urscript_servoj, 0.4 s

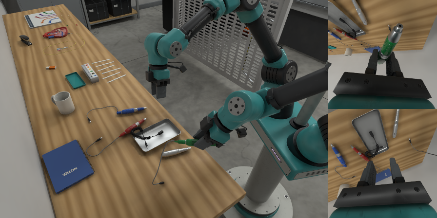R joints -22 36 84 -5 57 8, 666 -57 238, 7 29 -95, -28 92 26, 36. L joints -11 13 131 -71 16 59, 570 199 221, 54 -13 -83, 22 98 -1, 23. Camera 759 630 783, -12 -73 -67, -98 18 -1
servoj([-0.3842, 0.6318, 1.4618, -0.0875, 1.0028, 0.1387]) # right
rq_move(158) # right
servoj([-0.1871, 0.2307, 2.2790, -1.2463, 0.2801, 1.0302]) # left
rq_move(193) # left

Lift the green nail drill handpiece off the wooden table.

servoj([-0.4024, 0.6545, 1.3304, 0.0024, 1.1435, 0.3452]) # right
servoj([-0.3397, 0.2625, 2.0395, -0.5686, 0.3909, 0.2611]) # left
rq_move(251) # left
